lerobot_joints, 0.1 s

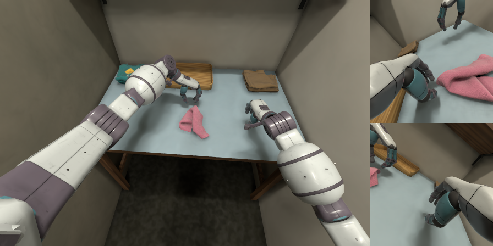R joints 19 33 -16 111 9 -56 31, 694 -276 902, 35 -1 -94, 94 0 35, 40, tips 21 28 153, 30 89 155, 5 89 154. L joints 65 11 -42 45 77 -71 -62, 837 24 863, -7 -7 -100, -26 97 -5, 29, tips 21 -34 153, 30 -83 155, 6 -83 155. Torso joints 555. Base. Camera 123 5 1529, 63 5 -78, 8 -100 0
{"right_j1.pos": 18.7, "right_j2.pos": 33.0, "right_j3.pos": -16.5, "right_j4.pos": 111.1, "right_j5.pos": 8.7, "right_j6.pos": -55.6, "right_j7.pos": 30.8, "right_grip.pos": 34, "right_thumb_x.pos": 21.2, "right_thumb_y.pos": 27.8, "right_thumb_z.pos": 153.1, "right_index_x.pos": 30.2, "right_index_y.pos": 88.6, "right_index_z.pos": 154.6, "right_middle_x.pos": 5.5, "right_middle_y.pos": 88.7, "right_middle_z.pos": 154.3, "left_j1.pos": 64.9, "left_j2.pos": 11.2, "left_j3.pos": -42.3, "left_j4.pos": 44.8, "left_j5.pos": 76.5, "left_j6.pos": -70.9, "left_j7.pos": -61.5, "left_grip.pos": 24, "left_thumb_x.pos": 21.2, "left_thumb_y.pos": -33.6, "left_thumb_z.pos": 153.3, "left_index_x.pos": 29.7, "left_index_y.pos": -82.7, "left_index_z.pos": 154.8, "left_middle_x.pos": 5.9, "left_middle_y.pos": -82.6, "left_middle_z.pos": 154.7, "t1.pos": 554.6, "forward.pos": 0.0, "left.pos": 0.0, "turn_left.pos": 0.0}

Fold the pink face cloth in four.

{"right_j1.pos": 18.7, "right_j2.pos": 33.0, "right_j3.pos": -16.5, "right_j4.pos": 111.1, "right_j5.pos": 8.7, "right_j6.pos": -55.6, "right_j7.pos": 30.8, "right_grip.pos": 34, "right_thumb_x.pos": 21.4, "right_thumb_y.pos": 27.3, "right_thumb_z.pos": 153.2, "right_index_x.pos": 30.1, "right_index_y.pos": 88.7, "right_index_z.pos": 154.5, "right_middle_x.pos": 5.5, "right_middle_y.pos": 88.8, "right_middle_z.pos": 154.3, "left_j1.pos": 64.0, "left_j2.pos": 13.8, "left_j3.pos": -42.6, "left_j4.pos": 49.9, "left_j5.pos": 75.8, "left_j6.pos": -70.2, "left_j7.pos": -57.7, "left_grip.pos": 27, "left_thumb_x.pos": 21.2, "left_thumb_y.pos": -31.0, "left_thumb_z.pos": 153.3, "left_index_x.pos": 29.7, "left_index_y.pos": -85.3, "left_index_z.pos": 154.8, "left_middle_x.pos": 5.9, "left_middle_y.pos": -85.2, "left_middle_z.pos": 154.7, "t1.pos": 554.4, "forward.pos": 0.1, "left.pos": 0.0, "turn_left.pos": 0.0}
